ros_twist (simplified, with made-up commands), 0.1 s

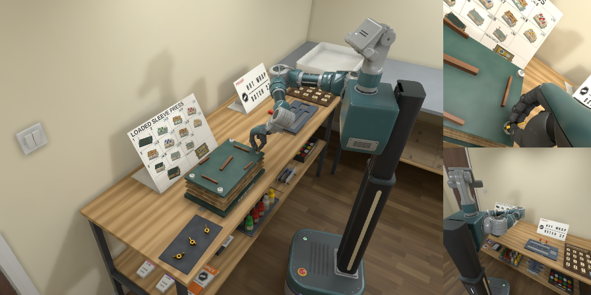R 426 14 148, -1 1 -100, 87 -50 -1, 3, tips 14 40 121, 23 54 122, 6 61 124, -10 40 61, -21 40 56. Base. Camera 275 1189 1062, 21 -76 -61, -97 -26 0

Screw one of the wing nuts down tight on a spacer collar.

twist: {linear: {x: 0.000, y: 0.000, z: 0.000}, angular: {x: -0.01, y: -0.01, z: -1.73}}
gripper: {position: 0.000}
thumb: {thumb_x: -0.004, thumb_y: -0.029, thumb_z: 0.011}
index: {index_x: 0.002, index_y: 0.012, index_z: -0.002}
middle: {middle_x: 0.000, middle_y: 0.000, middle_z: 0.000}
ring: {ring_x: 0.000, ring_y: 0.002, ring_z: -0.016}
little: {little_x: 0.000, little_y: 0.004, little_z: -0.012}
cmd_vel: {linear: {x: 0.000, y: 0.000}, angular: {z: 0.00}}
